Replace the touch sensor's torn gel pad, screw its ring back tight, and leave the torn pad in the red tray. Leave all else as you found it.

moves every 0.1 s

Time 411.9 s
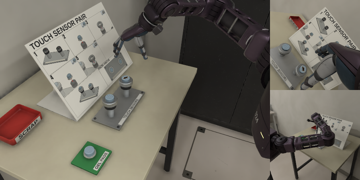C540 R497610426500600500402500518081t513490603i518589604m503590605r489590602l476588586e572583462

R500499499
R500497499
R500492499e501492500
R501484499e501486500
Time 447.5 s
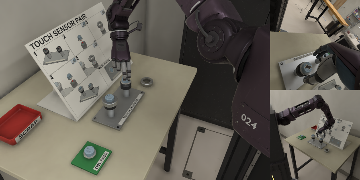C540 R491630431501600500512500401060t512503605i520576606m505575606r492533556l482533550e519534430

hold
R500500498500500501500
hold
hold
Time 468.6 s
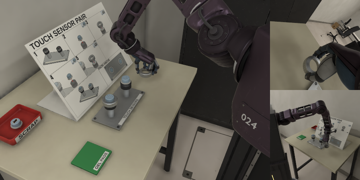C540 R511641450500600500600500503044t513510604i520567605m505567605r492534550l482533545e522543435

R488478487500461500500e500477492
R487482485500461500500r500501498l500501499e495479490
R485486483500461500500
R484489482500461500500
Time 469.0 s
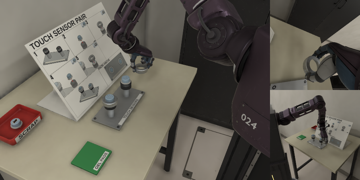C540 R505634444500600500583500556044t512510604i520566605m505567605r492534548l482534544e523534432

R483490481500461500500
R482491480500461500500
R481492479500462500500
R479494477500464500500
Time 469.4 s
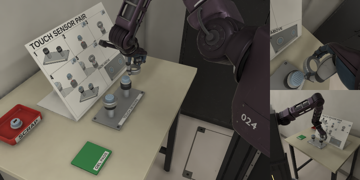C540 R498630437500600500540500592044t512510604i520566605m505567605r492535548l482534544e522530429

R482499480500469500500e497503500
R487507484500477500500
R492512491500487501500
R497513496
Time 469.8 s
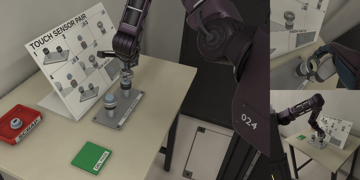C540 R492632431500600500507500600044t512510604i520566605m505567605r492535548l482534544e519533430

R500509498500499500500
hold
R500501499
hold
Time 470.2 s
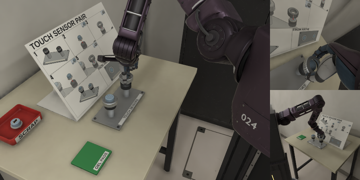C540 R492635431500600500506500600044t512510604i520566605m505567605r492535548l482534544e518535430

hold
R500500500
R499502500
R499504500
R499505499
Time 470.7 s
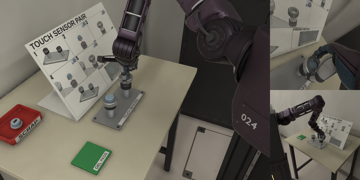C540 R491636431500600500506500600044t512510604i520566605m505567605r492535548l482534544e517536430

R500505499
R501505499
R501505499
R500504499
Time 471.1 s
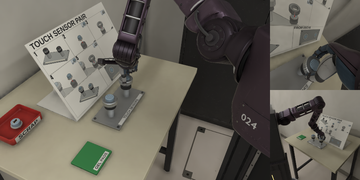C540 R491638431500600500506500600044t512510604i520566605m505567605r492535548l482534544e516537430

R500503499
hold
R500501499
hold
hold
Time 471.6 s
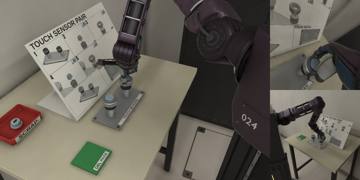C540 R491638431500600500506500600044t512510604i520566605m505567605r492535548l482534544e516538430

R500501499500512500500
R501501499500526500500e492507498
R501501498500543500500e484505493
R502501498500555500500e479503489
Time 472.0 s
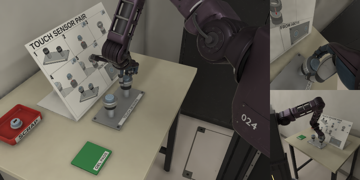C540 R491638431500600500548500588044t512510604i520566605m505567605r492535548l482534544e513539429

R501501498500561500500e481504490
R501501498500563500500e485507493
R501501497500562500500
R500501497500562500500
